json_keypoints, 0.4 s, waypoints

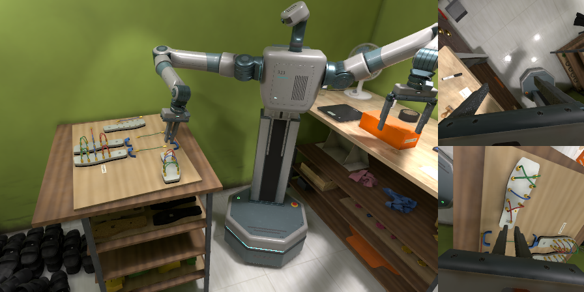R 330 -573 135, -2 -27 -96, 57 -80 21, 18. L 472 381 370, 0 0 -100, 0 -100 0, 128. Base. Camera 1527 -204 833, -86 -9 -51, -12 99 4
{"right": {"points": [332.5, -540.9, 250.7, 319.6, -558.1, 131.1, 341.2, -588.6, 139.2]}, "left": {"points": [472.5, 380.7, 490.2, 472.3, 306.6, 370.2, 472.2, 454.6, 370.2]}, "base": [0.0, 0.0, 0.000]}

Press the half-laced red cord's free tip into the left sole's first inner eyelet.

{"right": {"points": [328.0, -550.0, 253.2, 314.0, -566.3, 133.6, 338.1, -595.1, 140.8]}, "left": {"points": [472.1, 380.8, 490.2, 472.1, 306.7, 370.2, 472.0, 454.7, 370.2]}, "base": [0.0, -0.1, 0.000]}
